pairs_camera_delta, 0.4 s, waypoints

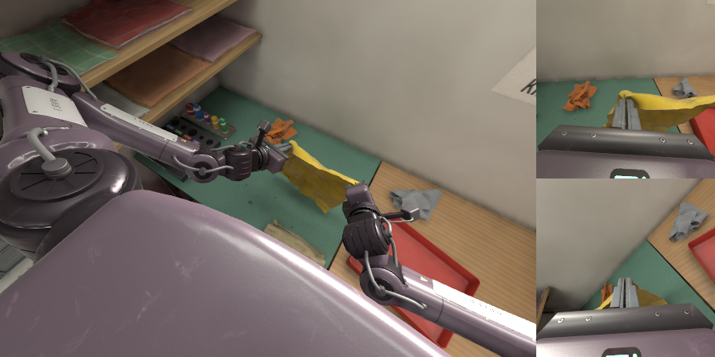R 255 25 583, 34 -43 83, 45 85 26, 2. L 55 -93 656, 61 -28 74, 71 60 -36, 2. Base. Head 35 59. Camera 834, 0 -51 -86

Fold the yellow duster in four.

R: position x=+0 y=+2 z=+1 rotation rx=-0.1 ry=+0.1 rz=+0.3 grip=+2 | L: position x=+0 y=+0 z=+0 grip=+1 | base forward=+0 left=+0 turn_left=+0.0
